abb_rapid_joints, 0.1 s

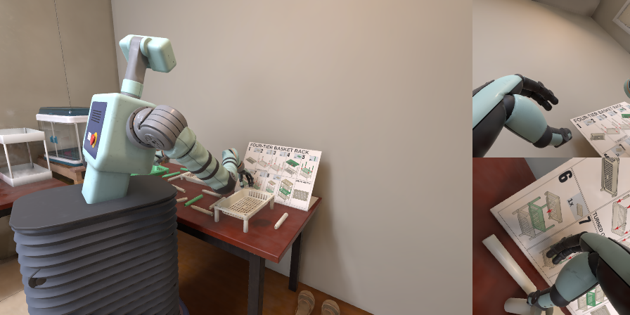R joints 60 10 -37 73 28 -92 60, 634 -29 675, 6 -26 -96, 98 22 1, 55, tips 12 6 105, 20 73 105, 5 73 105. L joints -7 40 1 121 -12 27 55, 457 244 839, 70 -65 -29, -38 0 -92, 38, tips 12 -14 104, 20 -64 105, 5 -65 105. Torso joints 131. Base. Camera -145 -852 1109, 63 74 -24, 76 -65 2
T_ROB_R: MoveAbsJ [59.5,10.0,-37.2,73.5,27.7,-92.2,59.9], vmax, fine, tool0;
T_ROB_R: g_MoveTo 54.6;
T_ROB_R: Set_thumb [12.2,5.8,104.5];
T_ROB_R: Set_index [20.3,73.3,105.2];
T_ROB_R: Set_middle [5.3,72.8,105.2];
T_ROB_L: MoveAbsJ [-6.6,40.0,1.1,121.4,-12.3,26.7,54.7], vmax, fine, tool0;
T_ROB_L: g_MoveTo 37.9;
T_ROB_L: Set_thumb [12.4,-14.0,104.1];
T_ROB_L: Set_index [19.7,-64.3,105.2];
T_ROB_L: Set_middle [5.1,-64.8,104.8];
Set_torso [131.3];
Set_base [0.0,0.0,0.0];

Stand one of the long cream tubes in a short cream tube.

T_ROB_R: MoveAbsJ [59.3,10.5,-37.6,72.1,27.8,-90.1,59.2], vmax, fine, tool0;
T_ROB_R: g_MoveTo 55.0;
T_ROB_R: Set_thumb [12.2,5.6,104.5];
T_ROB_R: Set_index [20.3,73.5,105.2];
T_ROB_L: MoveAbsJ [-6.6,39.9,1.0,121.2,-12.3,26.8,54.6], vmax, fine, tool0;
T_ROB_L: g_MoveTo 37.8;
T_ROB_L: Set_thumb [12.3,-14.1,104.1];
T_ROB_L: Set_index [20.5,-64.8,105.2];
Set_base [0.0,0.1,0.0];
